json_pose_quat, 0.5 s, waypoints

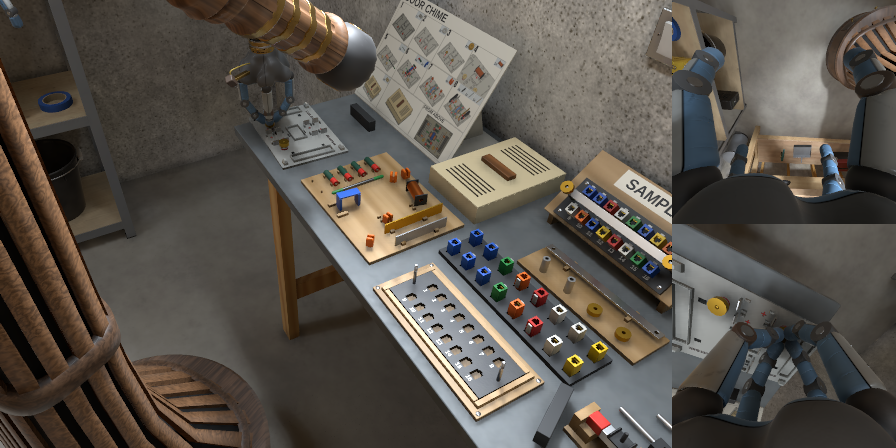R 633 77 40, 0 0 -100, 73 68 0, 6, tips 0 -13 177, 14 -2 177, 2 13 177, -14 1 177. L 292 654 277, 0 0 -100, 39 -92 0, 195, tips 0 110 179, 110 0 179, 0 -110 179, -110 0 179. Base. Camera -300 -779 788, 61 43 -66, 57 -82 0
{"right": {"position": [0.633, 0.077, 0.040], "rotation": [0.002, 0.401, 0.916, -0.001], "gripper": 0.006, "thumb": [0.000, -0.013, 0.177], "index": [0.014, -0.002, 0.177], "middle": [0.002, 0.013, 0.177], "ring": [-0.014, 0.001, 0.177]}, "left": {"position": [0.292, 0.654, 0.277], "rotation": [0.001, -0.980, -0.197, 0.001], "gripper": 0.195, "thumb": [0.000, 0.110, 0.179], "index": [0.110, 0.000, 0.179], "middle": [0.000, -0.110, 0.179], "ring": [-0.110, 0.000, 0.179]}, "base": [0.000, 0.000, 0.000]}

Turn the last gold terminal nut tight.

{"right": {"position": [0.631, 0.077, 0.029], "rotation": [0.000, 0.584, 0.812, -0.001], "gripper": 0.000, "thumb": [0.000, 0.004, 0.166], "index": [-0.013, -0.001, 0.159], "middle": [0.001, -0.013, 0.158], "ring": [0.012, 0.001, 0.159]}, "left": {"position": [0.293, 0.654, 0.277], "rotation": [0.002, -0.980, -0.197, 0.001]}}
